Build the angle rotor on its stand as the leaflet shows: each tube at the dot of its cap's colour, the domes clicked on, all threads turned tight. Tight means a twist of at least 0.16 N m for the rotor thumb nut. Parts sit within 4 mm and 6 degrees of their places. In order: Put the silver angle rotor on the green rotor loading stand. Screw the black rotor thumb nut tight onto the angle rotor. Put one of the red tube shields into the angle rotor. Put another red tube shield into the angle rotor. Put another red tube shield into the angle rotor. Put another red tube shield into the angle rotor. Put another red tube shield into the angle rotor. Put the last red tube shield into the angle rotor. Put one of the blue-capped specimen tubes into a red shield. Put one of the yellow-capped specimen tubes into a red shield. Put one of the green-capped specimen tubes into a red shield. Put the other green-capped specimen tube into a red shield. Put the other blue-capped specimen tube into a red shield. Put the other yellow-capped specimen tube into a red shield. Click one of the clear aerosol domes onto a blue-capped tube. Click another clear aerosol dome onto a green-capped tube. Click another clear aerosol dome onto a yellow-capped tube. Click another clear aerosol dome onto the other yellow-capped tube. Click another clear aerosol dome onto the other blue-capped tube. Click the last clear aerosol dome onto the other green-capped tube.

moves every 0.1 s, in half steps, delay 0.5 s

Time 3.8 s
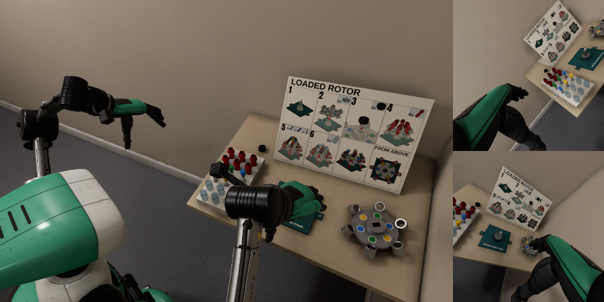C547 R514638324500600499574501568096t515488623i521606624m504606625r487607622l472604602e474623232 L424637397499600500427499432096t515512623i521394624m504394625r487393622l472396602e339631412

hold
B502498502
B508493505
B516486511
B524479516
B531474521
B535470524
B537469525
B536469525
R499498499 L499498499 B535471524
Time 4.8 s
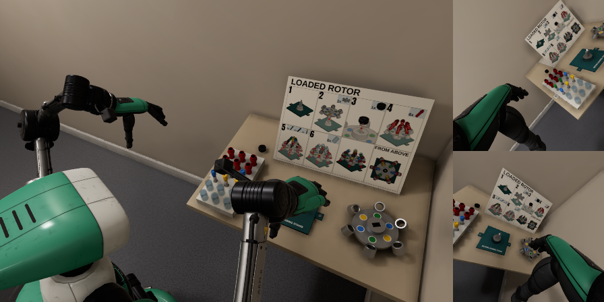C547 R517638327500600500572500569096t515488623i521606624m504606625r487607622l472604602e478623234 L426637398500600500428500430096t515512623i521394624m504394625r487393622l472396602e341631412

B530474521
B524479517
B516486511
B508493506
hold
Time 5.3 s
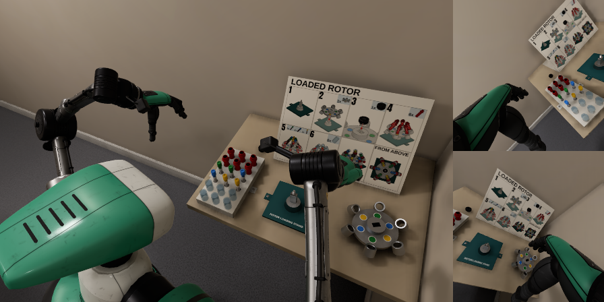C547 R538638340500600499566501575096t515488623i521606624m504606625r487607622l472604602e505623244 L441637404499600500434499425096t515512623i521394624m504394625r487393622l472396602e354631410

hold
hold
hold
hold
hold
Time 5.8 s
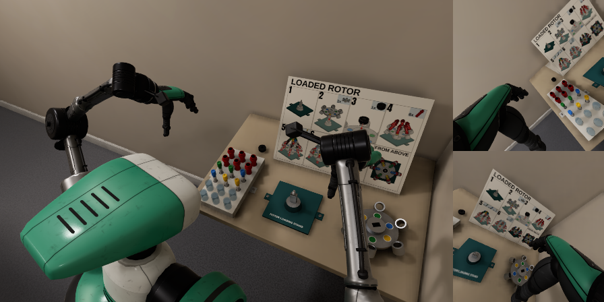C547 R548639348499600499563501578096t515488623i521606624m504606625r487607622l472604602e521623252 L449637408499600500438499422096t515512623i521394624m504394625r487393622l472396602e362631410

hold
hold
hold
Ri501500500m501500500r500484501l500495502
Ri502500500r500456492l502471507
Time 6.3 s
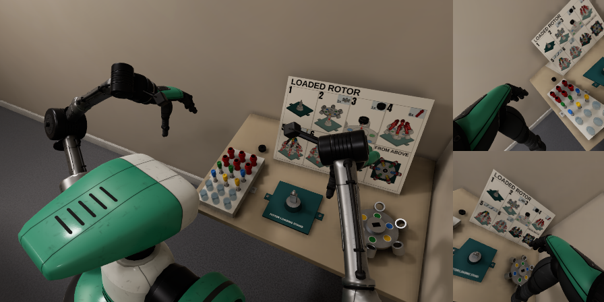C547 R547638348500600499563501578096t515488623i521606624m504606625r487607622l472604602e521623252 L448637408499600500438499422096t515512623i521394624m504394625r487393622l472396602e362631410

Ri502500500m502500500r502439465l506443491
Rr503455448l507443463
Rl504470455
Rl500494469
Rl500502489
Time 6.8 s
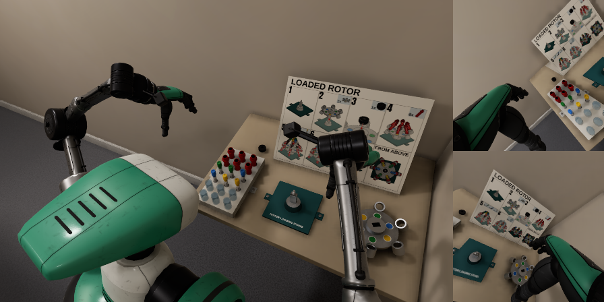C547 R547638348500600499563501578096t515488623i522605624m505606625r487595623l472600605e521623252 L448637408499600500438499422096t515512623i521394624m504394625r487393622l472396602e362631410

Rr500501496l501501496
hold
Rr500500498 Li501500500m501500500r500516501l500505502
Rr500500499 Li502500500r500543492l502529507
Li502500500m502500500r502561465l506557491
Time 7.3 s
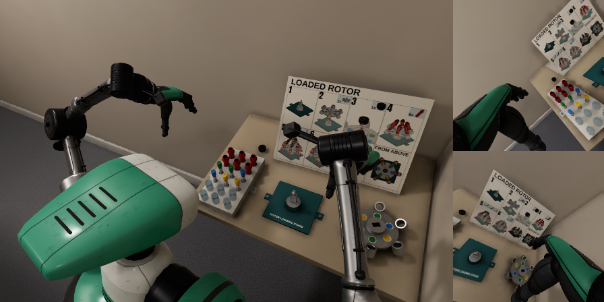C547 R547638348500600499563501578096t515488623i523606624m506606625r490539570l478539562e521623252 L448637407499600500438499422096t515512623i521394624m504394625r487393622l472396602e362631410

Lr503545448l507557463
Ll504530455
Ll500506469
Ll500498489
R500502500t500502500i500495501m500498500 L501502502t500499500i500505501m500502500r500500496l501499496
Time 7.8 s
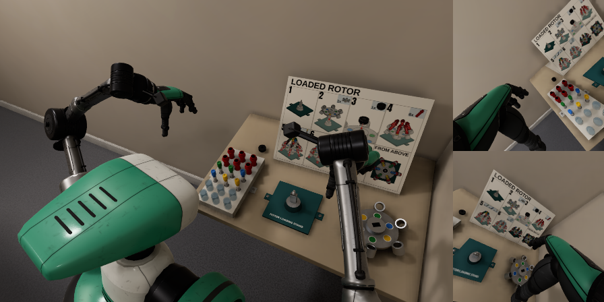C547 R547638348500600499563501578096t515488623i523606624m506606625r490540567l479539560e521623252 L448637407499600500438499422096t515512623i523395624m505394625r487428618l473417609e362631410

R512518498500496500500t500507501i500490501m500493500 L522520511500494500500t500493501i500510501m500507500
R529542497500492500500t500512501i500486501m500488500 L549546524500488500500t500489501i500514501m500512500
R541560497500488500500t500514501i501488500m500488500 L572566534500484500500t500485501i501512500m500512500
R547566497500488500500t500511500i501489500m500488500 L579574538500482500500t500487500i501511500m500512500
R546566496500488500500t500510500i500496500m500488500 L579574538500480500500t500488500i500511500m500512500e556502514
